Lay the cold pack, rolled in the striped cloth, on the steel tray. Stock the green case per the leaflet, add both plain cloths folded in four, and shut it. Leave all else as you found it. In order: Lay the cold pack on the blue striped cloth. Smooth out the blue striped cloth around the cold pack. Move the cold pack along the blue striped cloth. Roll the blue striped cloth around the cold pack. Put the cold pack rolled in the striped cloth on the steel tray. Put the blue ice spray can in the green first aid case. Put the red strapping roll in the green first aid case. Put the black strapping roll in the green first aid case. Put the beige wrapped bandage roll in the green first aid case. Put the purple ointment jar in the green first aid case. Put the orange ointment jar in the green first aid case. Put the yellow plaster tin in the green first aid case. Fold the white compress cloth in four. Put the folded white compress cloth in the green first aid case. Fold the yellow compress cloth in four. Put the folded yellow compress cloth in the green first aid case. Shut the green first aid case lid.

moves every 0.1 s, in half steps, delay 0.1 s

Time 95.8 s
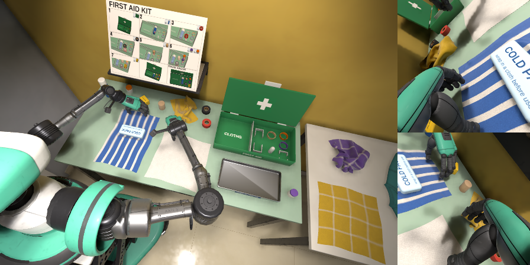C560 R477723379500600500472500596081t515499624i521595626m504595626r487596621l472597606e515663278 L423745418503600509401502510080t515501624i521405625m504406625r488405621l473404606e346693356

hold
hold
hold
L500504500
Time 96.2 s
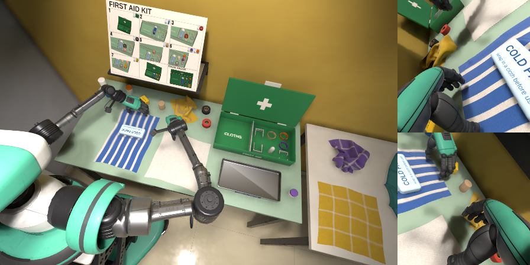C560 R477723379500600500472500596081t515499624i521595626m504595626r487596621l472597606e515663278 L423745419503600508401502510080t515501624i521405625m504406625r488405621l473404606e346693356

L500510500
L501516497
L501520497
L501520496
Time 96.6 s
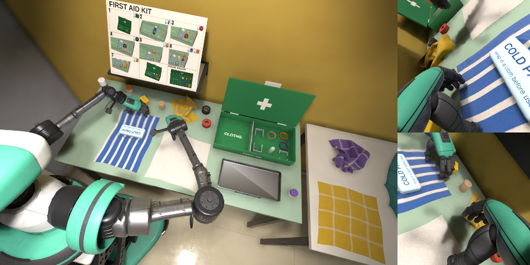C560 R477723379500600500472500596081t515499624i521595626m504595626r487596621l472597606e515663278 L423748419503600508401502510080t515501624i521405625m504406625r488405621l473404606e347694355

L501520496
L501516497
L499516498
L497514499499498498500t501499501
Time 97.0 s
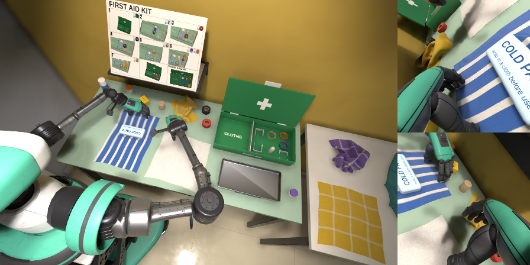C560 R477723379500600500472500596081t515499624i521595626m504595626r487596621l472597606e515663278 L424750418503600509401502510082t514503624i521405625m504406625r488405621l473404606e348694355

hold
L496510501t502497501
Lt503497501
L496510499t503497501
Lt503497501
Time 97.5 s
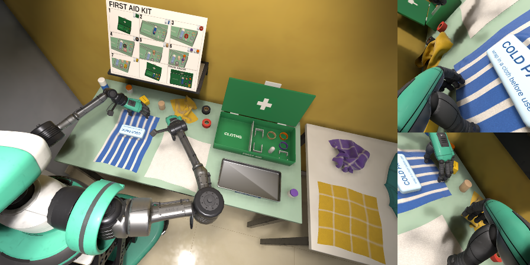C560 R477723379500600500472500596081t515499624i521595626m504595626r487596621l472597606e515663278 L424750418502600509400502510082t514503624i521405625m504406625r488405621l473404606e347694355

hold
Lt504497500
L497508499
hold
Lt505497501
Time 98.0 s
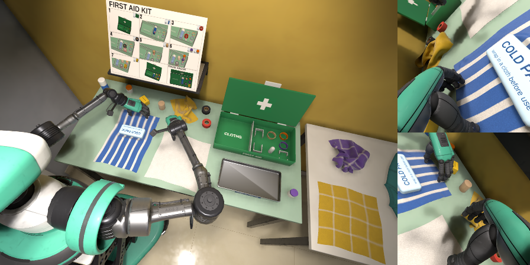C560 R477723379500600500472500596081t515499624i521595626m504595626r487596621l472597606e515663278 L423750418503600509400502510081t513502624i521405625m504406625r488405621l473404606e347695355

hold
Lt505496501
hold
Lt504496500i500503500m500502500r500503500l500499500
Lt502492500i500508500m500508500r500508500l500504502
Lt501487500i500513500m500512500r500512500l500508503
Lt501486501i500512500m500512500r500512500l500511503
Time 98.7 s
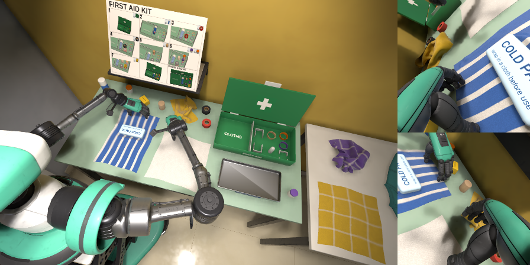C560 R477723379500600500472500596081t515499624i521595626m504595626r487596621l472597606e515663278 L423750418503600509400502510075t514501624i521410625m504410625r488410621l473405607e347695355

Lt501485501i500512500m500511500r500511500l500511501
L500510500t502487500i500505500m500505500r500505500
L500510500t502488500i500504500m500504500r500504500l500504500
Lt502493500i501500500m500501500l500504500
